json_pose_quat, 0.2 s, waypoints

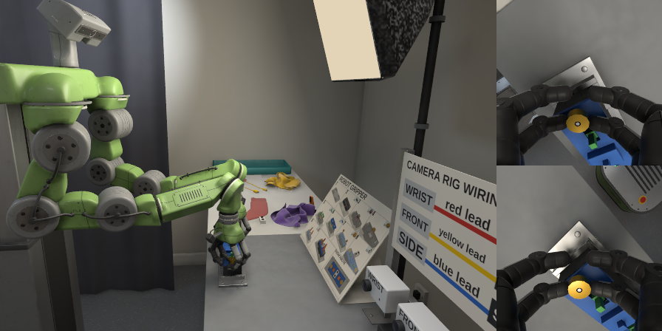R 470 -79 55, 0 0 -100, -71 70 -1, 15, tips 19 -16 130, 18 15 131, -18 18 131, -18 -18 131. L 496 93 54, -1 0 -100, 84 -54 -1, 14, tips 18 15 131, 18 -15 130, -18 -19 132, -18 17 131. Base. Camera 406 -982 604, 13 96 -25, 99 -13 2
{"right": {"position": [0.470, -0.079, 0.055], "rotation": [0.002, -0.386, 0.922, -0.002], "gripper": 0.015, "thumb": [0.019, -0.016, 0.130], "index": [0.018, 0.015, 0.131], "middle": [-0.018, 0.018, 0.131], "ring": [-0.018, -0.018, 0.131]}, "left": {"position": [0.496, 0.093, 0.054], "rotation": [0.001, -0.879, -0.477, 0.004], "gripper": 0.014, "thumb": [0.018, 0.015, 0.131], "index": [0.018, -0.015, 0.130], "middle": [-0.018, -0.019, 0.132], "ring": [-0.018, 0.017, 0.131]}, "base": [0.000, 0.000, 0.000]}

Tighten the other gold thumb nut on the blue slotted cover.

{"right": {"position": [0.473, -0.082, 0.053], "rotation": [0.002, -0.465, 0.885, -0.002], "gripper": 0.028, "thumb": [0.019, -0.022, 0.131], "index": [0.018, 0.022, 0.130], "middle": [-0.018, 0.023, 0.131], "ring": [-0.018, -0.024, 0.131]}, "left": {"position": [0.494, 0.095, 0.053], "rotation": [0.001, -0.846, -0.532, 0.004], "gripper": 0.029, "thumb": [0.018, 0.023, 0.131], "index": [0.018, -0.023, 0.131], "middle": [-0.018, -0.024, 0.131], "ring": [-0.018, 0.024, 0.131]}}
